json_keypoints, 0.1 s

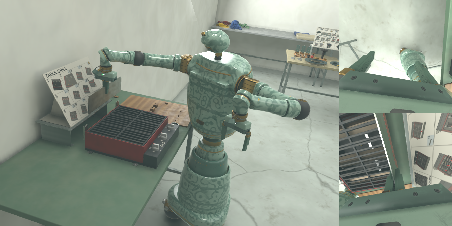R 589 -357 257, 0 1 -100, 50 -86 -1, 2. L 386 400 234, 1 1 -100, 1 -100 -1, 110. Base. Camera 1484 1078 925, -64 -65 -42, -74 67 10
{"right": {"points": [589.0, -358.2, 376.6, 582.9, -347.3, 256.7, 594.2, -366.7, 256.5]}, "left": {"points": [385.4, 399.6, 353.6, 386.5, 335.2, 233.3, 385.6, 465.2, 233.9]}, "base": [0.0, 0.0, 0.000]}

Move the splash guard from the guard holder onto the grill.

{"right": {"points": [616.9, -340.3, 352.9, 612.2, -330.9, 233.0, 622.3, -348.2, 232.9]}, "left": {"points": [384.8, 399.7, 353.8, 386.0, 335.2, 233.6, 385.1, 465.2, 234.1]}}
